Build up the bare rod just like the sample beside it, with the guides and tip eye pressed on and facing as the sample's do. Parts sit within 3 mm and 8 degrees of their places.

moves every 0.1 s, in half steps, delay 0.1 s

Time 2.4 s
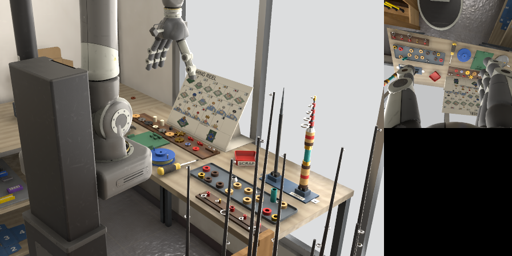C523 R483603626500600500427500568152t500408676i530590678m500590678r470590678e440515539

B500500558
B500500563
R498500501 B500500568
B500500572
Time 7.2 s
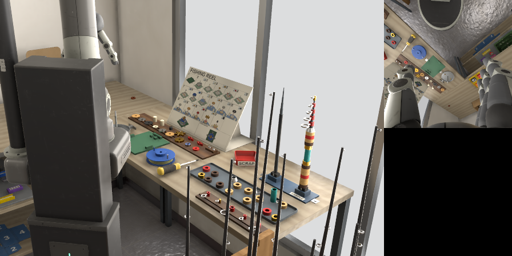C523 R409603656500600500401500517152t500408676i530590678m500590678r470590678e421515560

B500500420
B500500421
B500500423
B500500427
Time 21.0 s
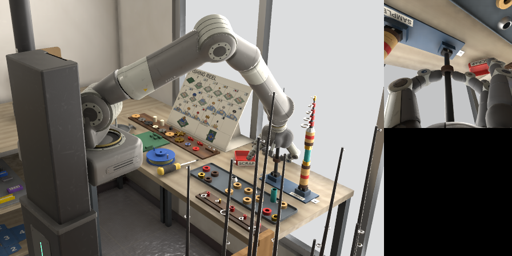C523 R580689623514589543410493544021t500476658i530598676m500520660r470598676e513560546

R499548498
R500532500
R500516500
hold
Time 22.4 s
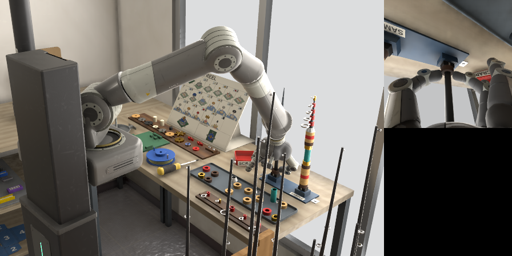C523 R580699623514589543410493544021t500475658i530598676m500520660r470598676e518568546

Rt500497500i500515491r500515491
Ri500520487r500516490
Ri500519487r500516489
Ri500514490r500514489
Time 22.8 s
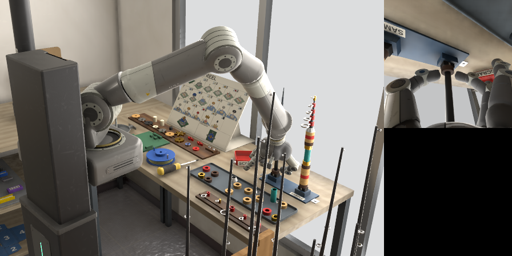C523 R580699623514589543410493544030t500471658i530606671m500525660r470606671e518568546

Ri500509493r500511491
Rr500508494
R499498498i500502498
R492494481
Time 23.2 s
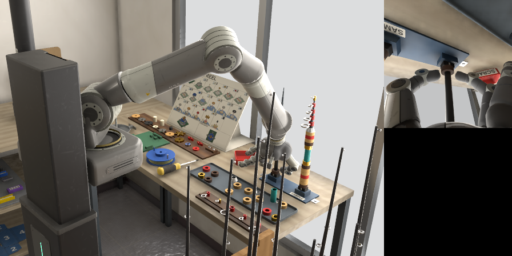C523 R580699623514589543410493544031t500471658i530623658m500526660r470622659e518568546

R482490462
R469484446i500503497
R457482438500504500500
R436486444500512500500
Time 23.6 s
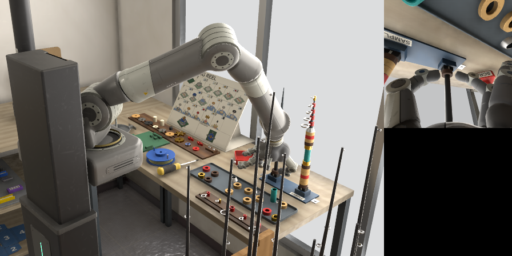C523 R577698618514589543410494544032t500471658i530621660m500526660r470625657e515564540

R420490457501518502500
R410494465501520502500
R407496469500522500500
R406498471500524500500
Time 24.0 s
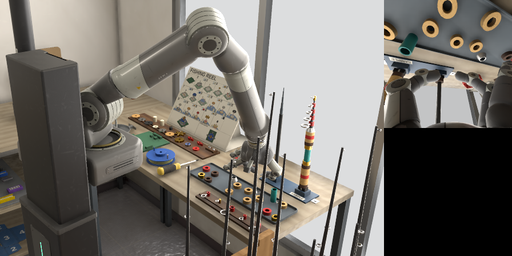C523 R560695606519589541416493554032t500471658i530622660m500526660r470624657e507553535

R409500473500522500500
R417510476501520502500e481478508
R431522479501518502500e497496503
R458532487500510500500e515514505
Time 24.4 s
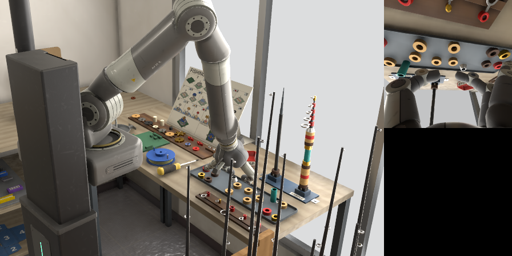C523 R542695600526589538426493566032t500471658i530622660m500526660r470624657e500544538

R481534497e523524504
R496522500e516516502
Re505504502
hold
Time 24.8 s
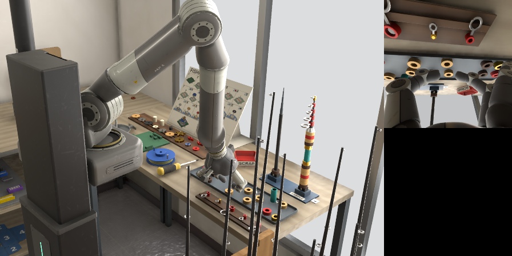C523 R534701598528589536430493571032t500471658i530622660m500526660r470624657e503548538

hold
R500514500500502500500
R500526500
R500530500
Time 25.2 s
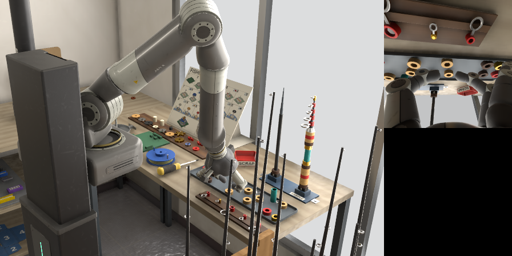C523 R534701598528589536430493571032t500471658i530622660m500526660r470624657e504549539

R500524500
R500514500
hold
hold
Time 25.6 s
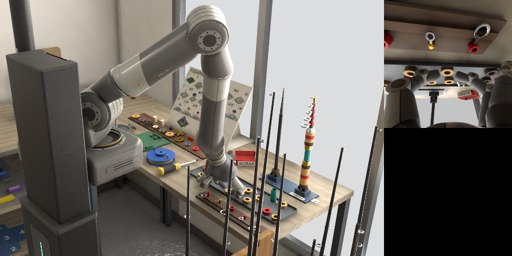C523 R534707598529589536431493572032t500471658i530622660m500526660r470624657e508553539

hold
Rt500505500i500503497m500495500
hold
Rt500505500m500495500
Rt500504500m500495500
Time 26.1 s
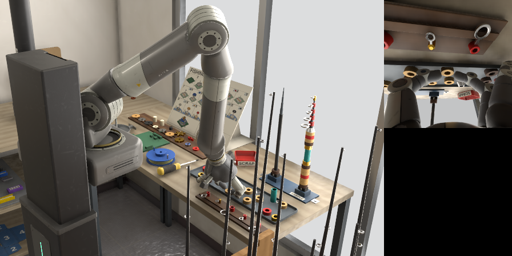C523 R534707598529589536431493572024t500475658i530621660m500522660r470624657e508553539

Rm500495500
Rt500499499m500498499
Rt500500498i500502498m500495497r500499501
Rt500502497i500498502m500493495r500495505
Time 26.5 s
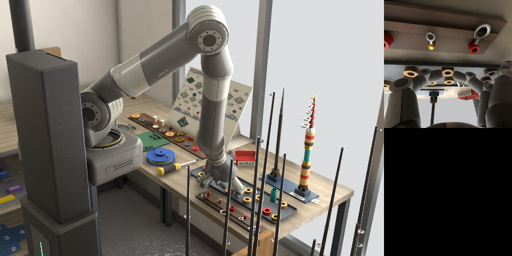C523 R534707598529589536431493572021t500476658i530621660m500521661r470624657e508553539

R500490500t500504498i500494505m500493496r500491508
R500474500t500505498i500492506m500492497r500491507
R501452502i500492506r500492506
R506434504i500493505r500492506
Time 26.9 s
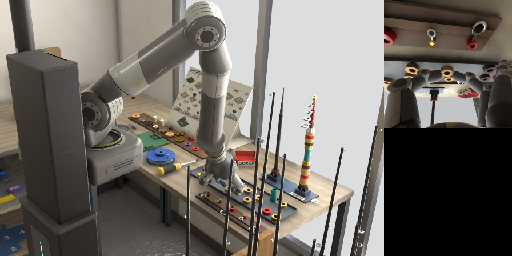C523 R534705598529589536431493572021t500475658i530616664m500520660r470617663e506551539

R511420506i500493504r500492505
R518412508i500494504m500492496r500492505
R527408513i500495503r500494504
R535406516i500494503r500493504
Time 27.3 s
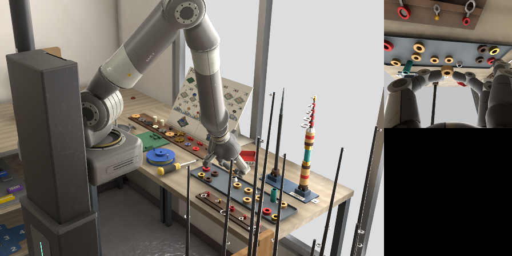C523 R537685599529589536431493572021t500475658i530607671m500520660r470606671e492537540

R538406519i500496502
R540406518i500496502r500497501e441464505
R540406518i500496502r500497501e445470509
R541406520i500496502r500497501
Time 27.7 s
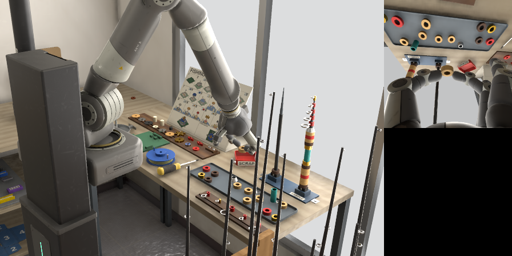C523 R545664603529589536431493572021t500475658i530602673m500519660r470601674e478527540

R541406520r500495502
R540406518i500497501r500495502
R538406519
R538406519
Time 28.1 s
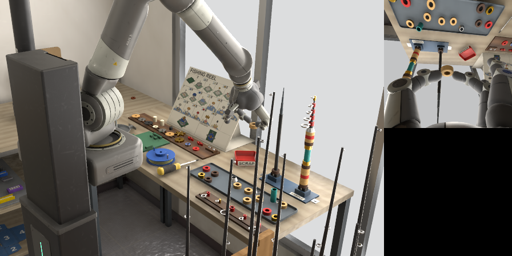C523 R554643607529589536431493572021t500475658i530597675m500519660r470596676e467522543

R540408518i500498501
R541408520
R544414523
R549424530
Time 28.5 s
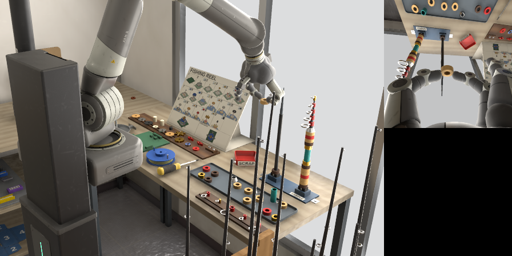C523 R563623612529589536431493572021t500475658i530595676m500519660r470595676e463520546

R556442536
R561466542
R555484540500500500500
R542498535
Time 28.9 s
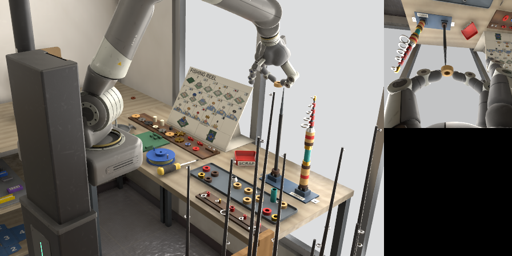C523 R575612619528589536431493572021t500475658i530595676m500519660r470595676e471523548

R526502522
hold
R501500502
hold
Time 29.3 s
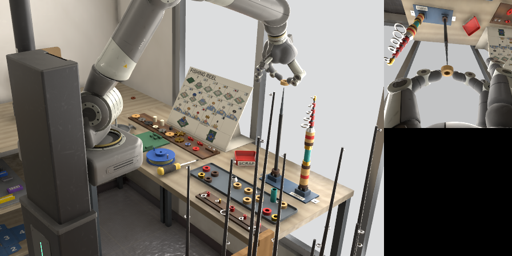C523 R580612623528589536431493572021t500475658i530595676m500519660r470595676e478527549

hold
R500518500
R497538499
R497554499
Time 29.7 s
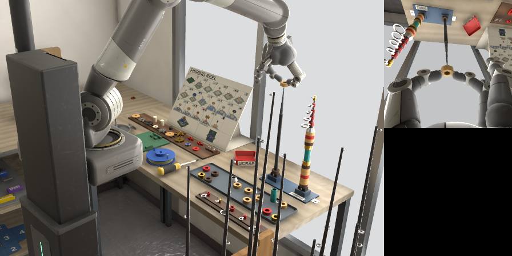C523 R580615623528589536431493572021t500475658i530595676m500519660r470595676e478527549

R500558500
R498566501
R498572501
R500574500
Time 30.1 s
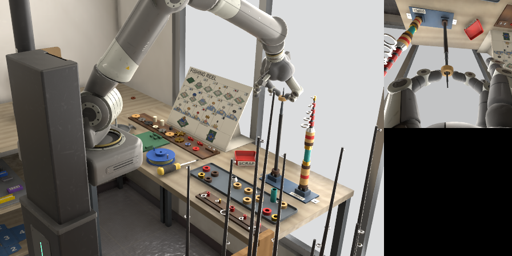C523 R579629624528589536431493572021t500475658i530595676m500519660r470595676e482529549

R502576499
R500580500
R498588501
R500594500
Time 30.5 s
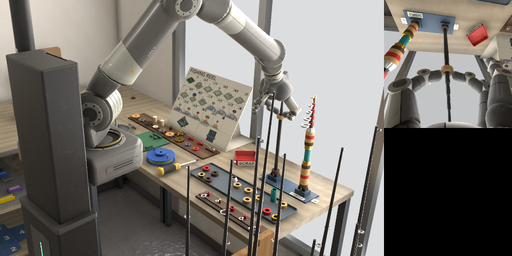C523 R580644624528589536431493572021t500475658i530595676m500519660r470595676e489534549

R500600500
R499602498
R499600498
R500600500
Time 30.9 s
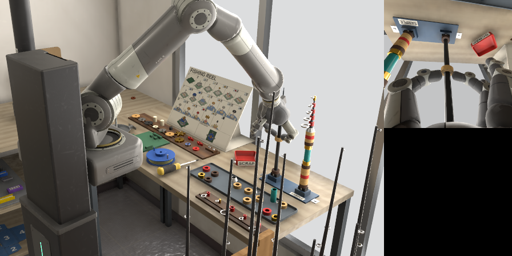C523 R580668624528589536431493572021t500475658i530595677m500519660r470595676e499542551

R500600500
R500592500
R498576501
R499554498
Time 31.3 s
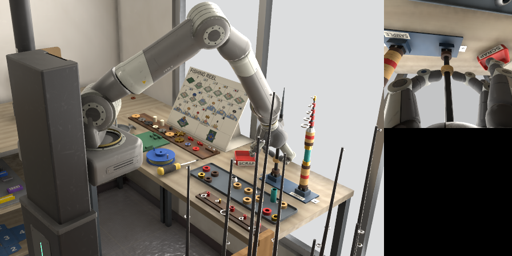C523 R580687624528589536431493572021t500475658i530595677m500519660r470595676e509553555

R499536498497500499500
R500516500
R498504501500500500500
hold
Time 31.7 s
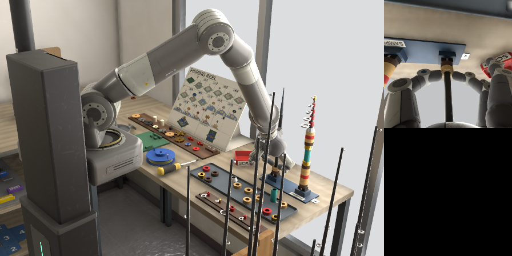C523 R580696624528589535431494572021t500475658i530595677m500519660r470595676e512558558

hold
hold
hold
hold
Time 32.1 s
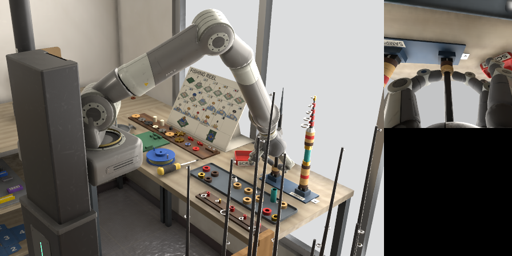C523 R579696624528589536431493572021t500475658i530595677m500519660r470595676e512558557

hold
Rt500505499
Rt500502500m500497499
Rt500499500m500501500
Rt500498499m500502500
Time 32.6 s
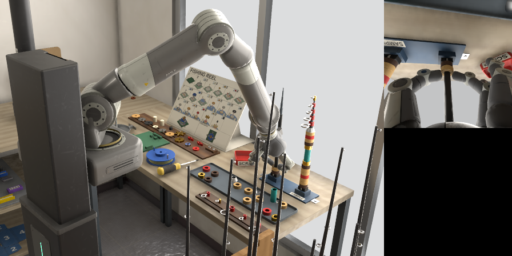C523 R579696623528589536431493572020t500475658i530595677m500519660r470595676e512558557

Rt500496499m500504500
Rt500496500i500510495m500507500r500510495
Rt500498500i500517491r500519489
Ri500519489r500520488
